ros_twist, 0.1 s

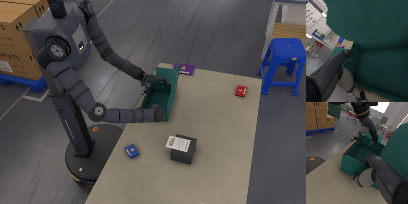R 481 -119 23, -30 15 -94, 6 99 14, 4, tips 19 40 123, 21 59 125, 4 58 123, -12 57 121, -27 57 109. L 478 75 56, 5 2 -100, -86 -50 -5, 96, tips 15 33 109, 22 -125 111, 4 -127 112, -13 -127 108, -30 -122 87. Base. Camera 735 -1203 1264, -15 69 -71, 99 14 -7

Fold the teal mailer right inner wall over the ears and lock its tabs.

right_twist: {linear: {x: 0.001, y: 0.002, z: -0.024}, angular: {x: -0.02, y: 0.07, z: -0.01}}
right_gripper: {position: 0.000}
right_thumb: {thumb_x: 0.000, thumb_y: 0.000, thumb_z: 0.000}
right_index: {index_x: 0.006, index_y: 0.018, index_z: 0.007}
right_middle: {middle_x: -0.003, middle_y: 0.012, middle_z: 0.005}
right_ring: {ring_x: 0.000, ring_y: 0.000, ring_z: 0.000}
right_little: {little_x: 0.000, little_y: 0.000, little_z: 0.000}
left_twist: {linear: {x: 0.000, y: 0.000, z: 0.000}, angular: {x: 0.00, y: 0.00, z: 0.00}}
left_gripper: {position: 0.096}
left_thumb: {thumb_x: 0.000, thumb_y: 0.000, thumb_z: 0.000}
left_index: {index_x: 0.000, index_y: 0.000, index_z: 0.000}
left_middle: {middle_x: 0.000, middle_y: 0.000, middle_z: 0.000}
left_ring: {ring_x: 0.000, ring_y: 0.000, ring_z: 0.000}
left_little: {little_x: 0.000, little_y: 0.000, little_z: 0.000}
cmd_vel: {linear: {x: 0.000, y: 0.000}, angular: {z: 0.00}}
